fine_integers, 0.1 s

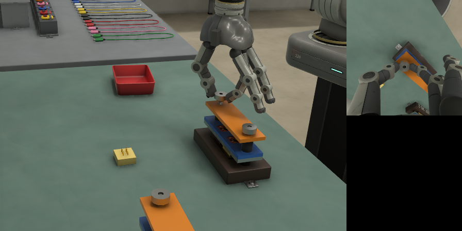R 481 19 133, 0 0 -100, -41 91 0, 23, tips 0 -24 176, 30 105 172, 0 23 178, -30 104 172. Camera 1179 768 552, -54 -72 -43, -81 58 5
48138,1926,13334,6669,-30695,28,2322,0,-2394,17552,3034,10455,17182,0,2258,17807,-3035,10434,17180

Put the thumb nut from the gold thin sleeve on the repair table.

48150,1899,13338,6631,-30703,33,868,0,-1270,17174,3034,9905,17497,0,452,17186,-3034,9738,17506
